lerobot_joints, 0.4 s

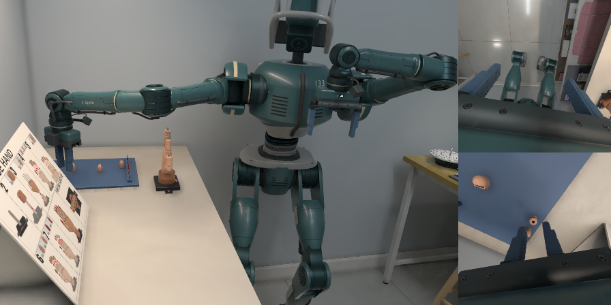R joints 89 42 97 64 87 84 106, 200 -742 79, 0 1 -100, 53 85 1, 28. L joints 116 25 -88 109 -63 94 -94, 349 44 280, 0 0 -100, 0 -100 0, 110. Torso joints 351. Base. Camera 1390 -327 586, -94 8 -34, 6 100 7
{"right_j1.pos": 88.9, "right_j2.pos": 42.2, "right_j3.pos": 97.4, "right_j4.pos": 64.3, "right_j5.pos": 87.5, "right_j6.pos": 84.2, "right_j7.pos": 105.8, "right_grip.pos": 25, "left_j1.pos": 116.4, "left_j2.pos": 24.9, "left_j3.pos": -87.7, "left_j4.pos": 109.0, "left_j5.pos": -63.0, "left_j6.pos": 94.4, "left_j7.pos": -94.3, "left_grip.pos": 100, "t1.pos": 351.3, "forward.pos": 0.0, "left.pos": 0.0, "turn_left.pos": 0.0}

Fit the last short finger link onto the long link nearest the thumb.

{"right_j1.pos": 87.5, "right_j2.pos": 42.6, "right_j3.pos": 98.9, "right_j4.pos": 63.1, "right_j5.pos": 88.2, "right_j6.pos": 82.4, "right_j7.pos": 107.5, "right_grip.pos": 25, "left_j1.pos": 116.4, "left_j2.pos": 24.8, "left_j3.pos": -87.8, "left_j4.pos": 108.9, "left_j5.pos": -63.0, "left_j6.pos": 94.5, "left_j7.pos": -94.3, "left_grip.pos": 100, "t1.pos": 351.3, "forward.pos": 0.0, "left.pos": -0.1, "turn_left.pos": 0.0}
